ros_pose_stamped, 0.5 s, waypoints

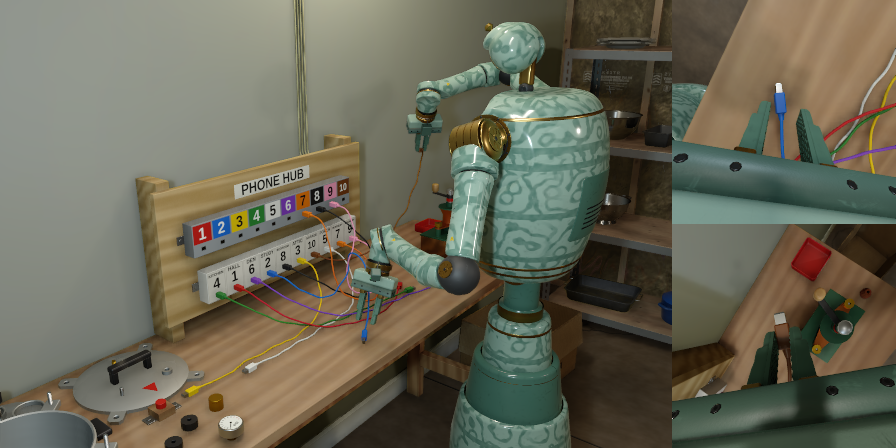R 507 -246 386, 31 -29 -91, -69 -72 0, 14. L 258 378 63, 5 31 -95, 95 29 14, 30. Base. Camera -655 1543 818, 62 -72 -32, -76 -65 -2
right_pose: {position: {x: 0.5069, y: -0.2462, z: 0.3861}, orientation: {x: 0.905, y: -0.366, z: 0.201, w: 0.079}}
right_gripper: {position: 0.0143}
left_pose: {position: {x: 0.2577, y: 0.3778, z: 0.0626}, orientation: {x: -0.578, y: -0.801, z: -0.141, w: 0.071}}
left_gripper: {position: 0.0304}
base: {forward: 0.0000, left: 0.0000, turn_left: 0.000}

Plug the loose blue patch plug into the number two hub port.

right_pose: {position: {x: 0.5071, y: -0.2463, z: 0.3863}, orientation: {x: 0.906, y: -0.366, z: 0.200, w: 0.079}}
right_gripper: {position: 0.0002}
left_pose: {position: {x: 0.2593, y: 0.3848, z: 0.0241}, orientation: {x: -0.563, y: -0.813, z: -0.103, w: 0.102}}
base: {forward: 0.0000, left: -0.0001, turn_left: 0.000}
